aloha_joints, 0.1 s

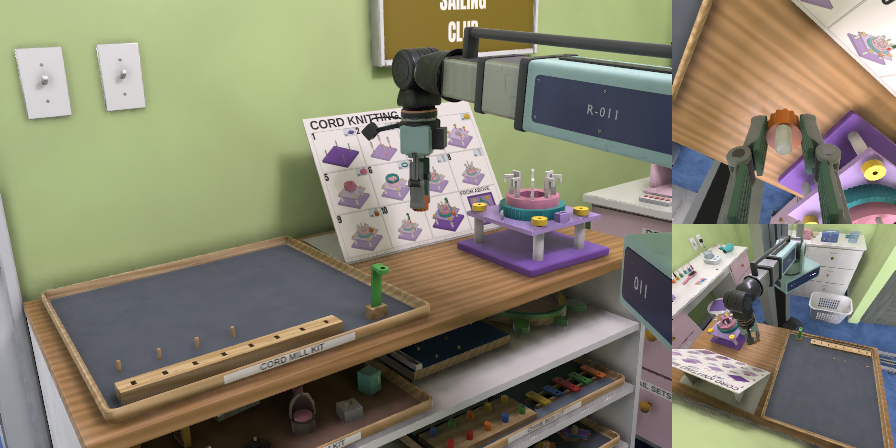R joints 59 95 70 70 0 -95 -39, 354 -514 132, 0 0 -100, -35 -94 0, 27. Torso joints 614. Base. Camera 471 619 421, 3 -96 -28, -100 -2 -5
[1.038, 1.663, 0.070, 0.070, 0.003, -1.663, -0.680, 0.28, 0.614, 0.000, 0.000, 0.000]

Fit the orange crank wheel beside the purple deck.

[1.163, 1.688, 0.058, 0.058, 0.003, -1.690, -1.276, 0.00, 0.614, 0.000, 0.000, 0.000]
